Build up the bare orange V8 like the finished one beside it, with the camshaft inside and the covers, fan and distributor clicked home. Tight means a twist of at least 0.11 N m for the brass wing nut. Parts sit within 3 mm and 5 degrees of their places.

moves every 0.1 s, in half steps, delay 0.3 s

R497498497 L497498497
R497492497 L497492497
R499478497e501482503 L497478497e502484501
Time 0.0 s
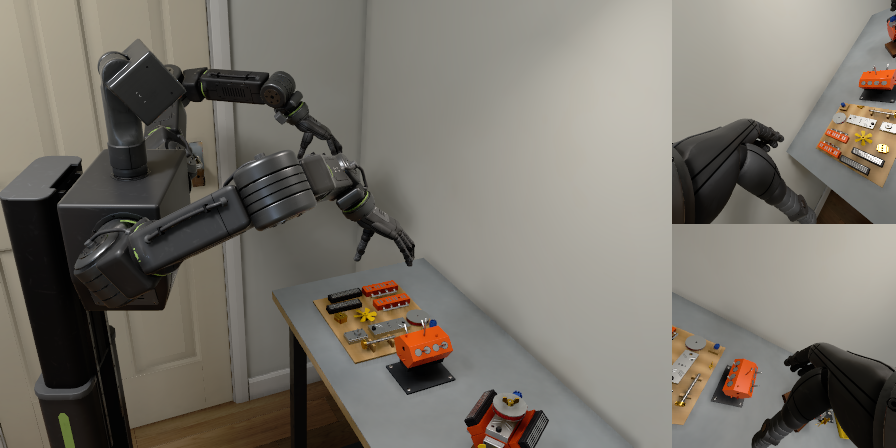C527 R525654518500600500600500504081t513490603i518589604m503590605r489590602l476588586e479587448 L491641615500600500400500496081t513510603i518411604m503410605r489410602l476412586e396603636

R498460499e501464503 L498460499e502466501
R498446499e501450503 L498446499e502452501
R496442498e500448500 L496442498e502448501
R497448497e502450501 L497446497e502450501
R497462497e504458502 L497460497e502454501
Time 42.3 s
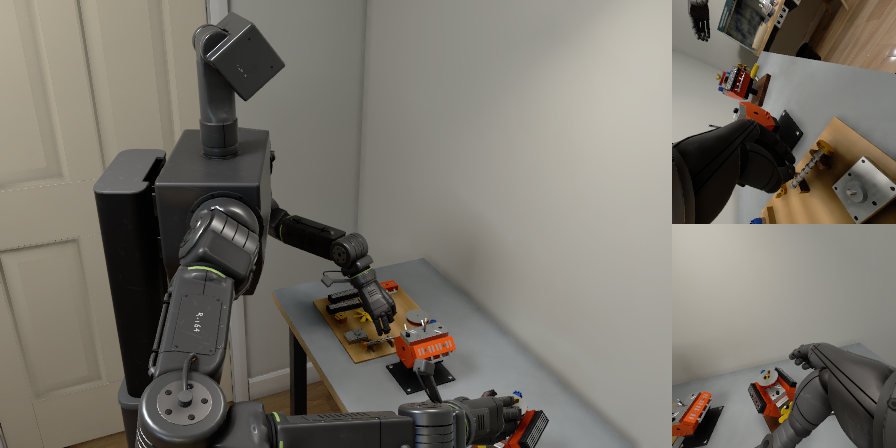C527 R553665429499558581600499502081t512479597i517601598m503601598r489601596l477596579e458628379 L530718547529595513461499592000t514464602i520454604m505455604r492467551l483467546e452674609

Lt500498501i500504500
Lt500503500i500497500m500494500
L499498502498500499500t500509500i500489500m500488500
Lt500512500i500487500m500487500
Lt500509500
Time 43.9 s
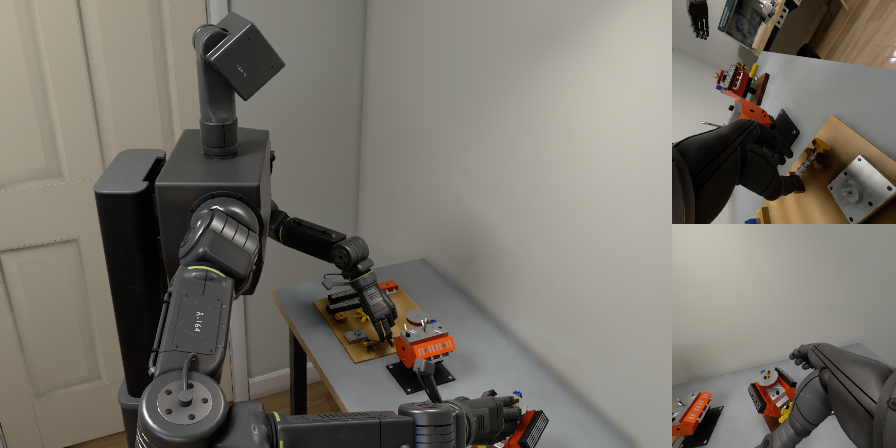C527 R553665429499558581600499502081t512479597i517601598m503601598r489601596l477596579e458628379 L530722547529595512461500592021t513477604i520444606m505444605r492467556l482467550e451675608

L497504501t500494499i500504499m500503499r500500498l500500498
Lt500497500i500503500m500503500r500499500l500500501
Lt500498500i500501500m500502500l500499500
Lt500502501r500500501l500500501
Lt500497500i500504500m500504500
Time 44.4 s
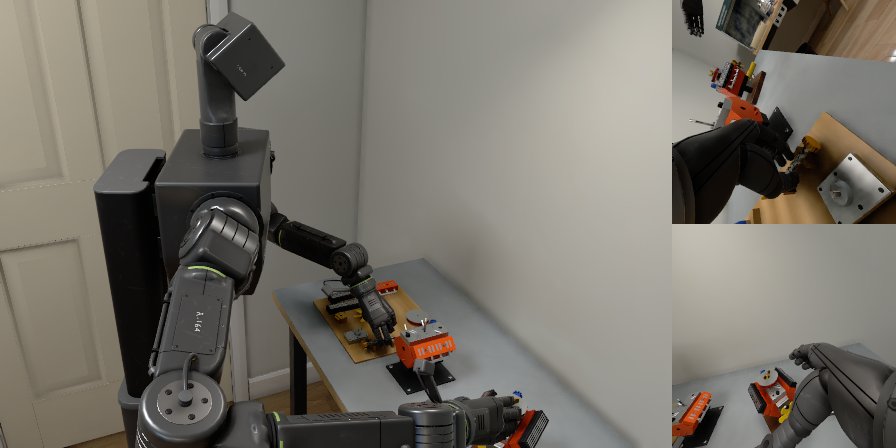C527 R553665429499558581600499502081t512479597i517601598m503601598r489601596l477596579e458628379 L530725547529595512461500592012t513473604i520448605m505447605r492467555l482467549e451676607

hold
Lt500496500i500504500m500504500
Lt499500500m500505500
L499496502t500501500i500500499m500505500
L499482502t500497499i499502499m500501499
L499466502t501491497i499503499m500501498r500500498l500500498
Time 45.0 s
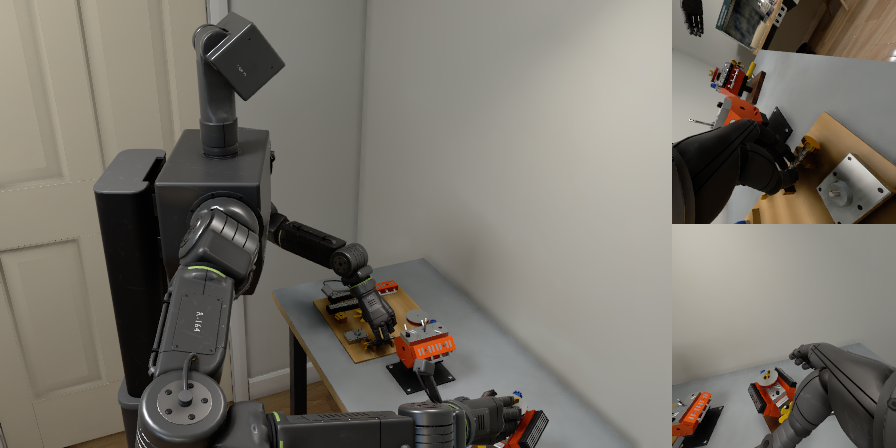C527 R553665429499558581600499502081t512479597i517601598m503601598r489601596l477596579e458628379 L530725547529595512461500592006t513471604i520451606m505452605r492466556l482467550e451676607

L497454501i499504499m500501498l501500498
L497454501r500500497
L497468501t499504502i501499501m500500501r500500501l500500501
Lt499502502i501502501m500502501l500500502
L499494502m500503501
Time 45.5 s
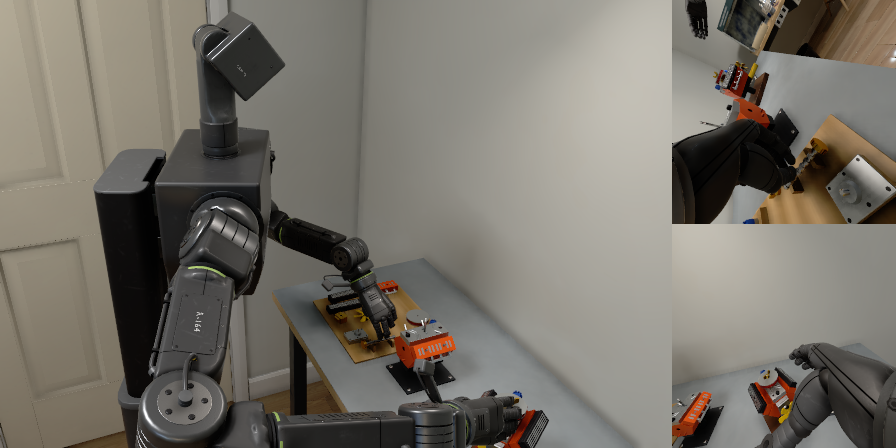C527 R553665429499558581600499502081t512479597i517601598m503601598r489601596l477596579e458628379 L530721547529595513461500592000t513465603i519455604m505455604r492466554l482467549e451675608

Lt500497501i500504500
Lt500496500
Lt500497499m500502499
Lt501492497i499505498m499505498r500500498l500500498
Lt500495498i499503499m499503499
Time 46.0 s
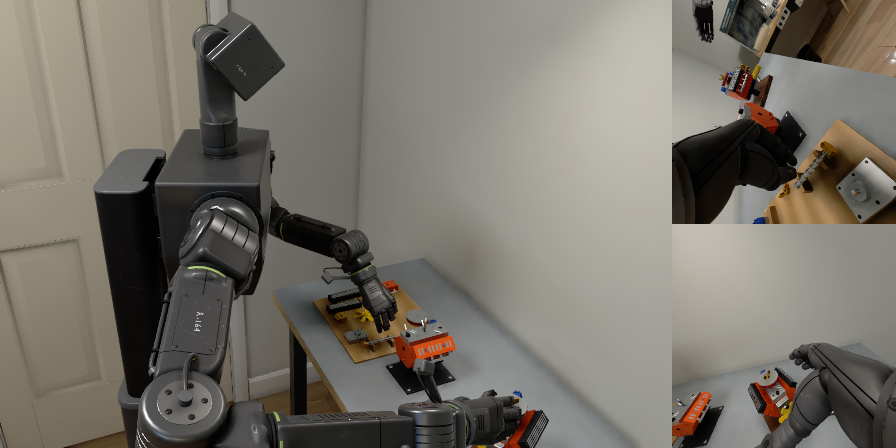C527 R553665429499558581600499502081t512479597i517601598m503601598r489601596l477596579e458628379 L530717547529595512461500592000t513467604i520457605m506457605r492466555l482467550e452674609

Lt500496499
L499504502t500499499i499499500m500499500
L498510504501500498500t500501500i500498500m500498500r500500501l500500501
L498514504t500508500i501490501m500490500r500500502
L497518501t500512500i501487500m500487500
L497520501i500488500l500500501
L497522501
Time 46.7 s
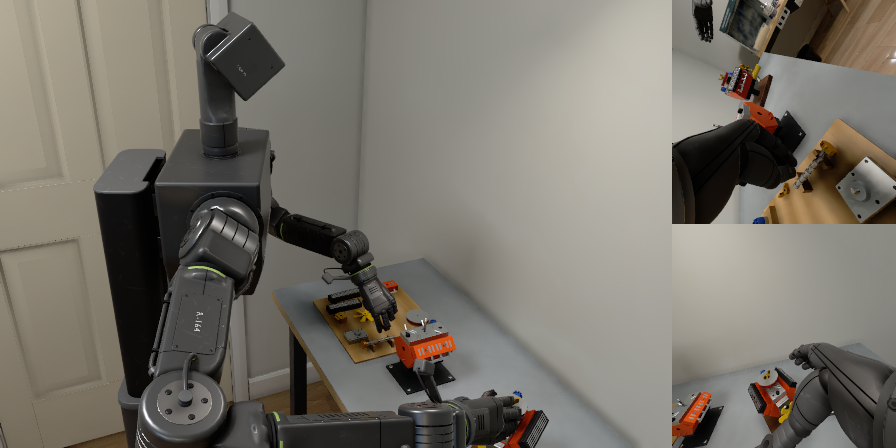C527 R553665429499558581600499502081t512479597i517601598m503601598r489601596l477596579e458628379 L530717547529595513461500592000t512466604i520457605m505457605r492466553l482467548e452674609

L497522501
L497524501m500499500
L497520501
L499518502t500498500i500503500m500502500
L499512502t500495499m500502499
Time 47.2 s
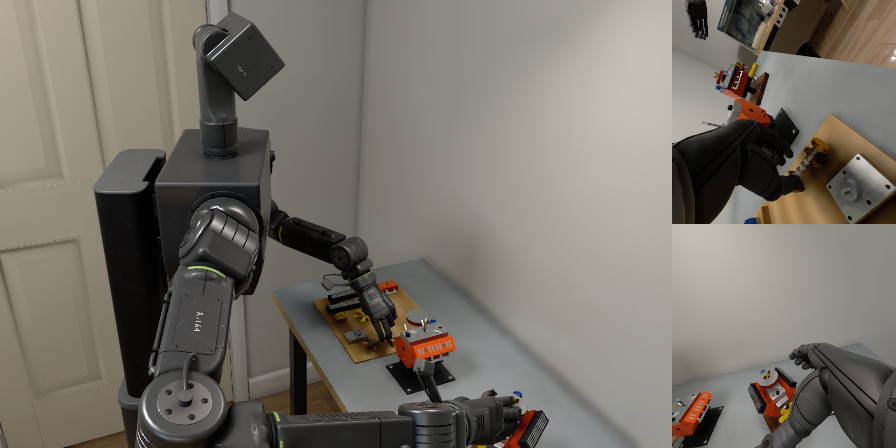C527 R553665429499558581600499502081t512479597i517601598m503601598r489601596l477596579e458628379 L530722547529595513461500592020t512477604i520444605m505444605r492466555l482467550e451675608

Lt500499500m500502500
hold
L497500501t500496499i499503499m500502499r500500499l501500499
Lt500497501i500505500m500504500r499500500l501500500
Lm500504500
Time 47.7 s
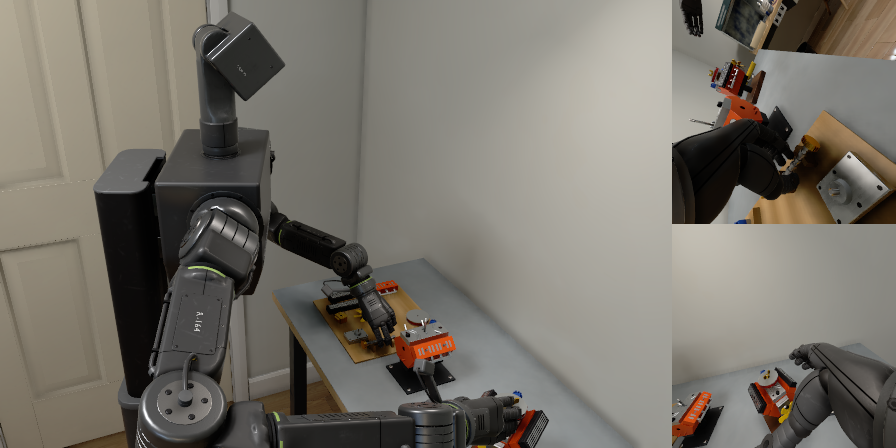C527 R553665429499558581600499502081t512479597i517601598m503601598r489601596l477596579e458628379 L530726547529595513461500592016t513475604i520446605m505446605r492466555l482467550e451675607

Lt500498501i500504500m500503501r500500501l500500501
L499500502t500496500i500505500m500504500
Lt500495500i500505500m500504500
Lt500498500i500500499m500505500
Lt500498499i499503499m501500500
